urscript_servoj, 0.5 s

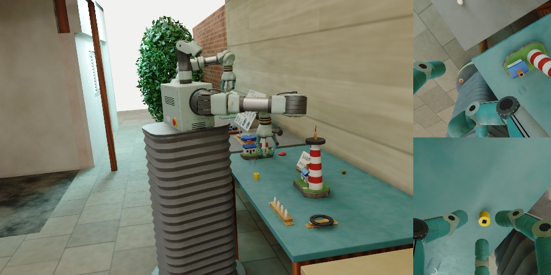R joints 88 50 -100 137 -130 100 71, 344 -201 151, 0 0 -100, -97 25 0, 37, tips 0 -28 146, 23 13 146, -22 13 146. L joints 133 56 -120 89 -109 120 -29, 474 401 386, -1 0 -100, 96 -28 -1, 77, tips 0 -26 107, 49 -28 147, -49 -28 146. Torso joints 413. Base. Camera -572 -1572 643, 39 89 -23, 91 -41 -7
servoj([1.5416, 0.8650, -1.7371, 2.3845, -2.2619, 1.7540, 1.2402]) # right
rq_move(188) # right
set_thumb([0.000, -0.028, 0.146]) # right
set_index([0.023, 0.013, 0.146]) # right
set_middle([-0.022, 0.013, 0.146]) # right
servoj([2.3189, 0.9813, -2.1006, 1.5572, -1.8944, 2.0944, -0.5087]) # left
rq_move(118) # left
set_thumb([0.000, -0.026, 0.107]) # left
set_index([0.049, -0.028, 0.147]) # left
set_middle([-0.049, -0.028, 0.146]) # left
set_torso([0.413])
set_base([0.000, 0.000, 0.0000])

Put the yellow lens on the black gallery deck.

servoj([1.3373, 0.6533, -1.8432, 2.3472, -2.5170, 1.6940, 1.3515]) # right
rq_move(176) # right
set_thumb([0.000, -0.030, 0.147]) # right
set_index([0.025, 0.015, 0.147]) # right
set_middle([-0.026, 0.015, 0.147]) # right
servoj([2.3200, 0.9822, -2.1002, 1.5596, -1.8944, 2.0949, -0.5072]) # left
rq_move(119) # left
set_thumb([0.000, -0.026, 0.104]) # left
set_index([0.049, -0.027, 0.147]) # left
set_base([0.000, 0.000, 0.0001])
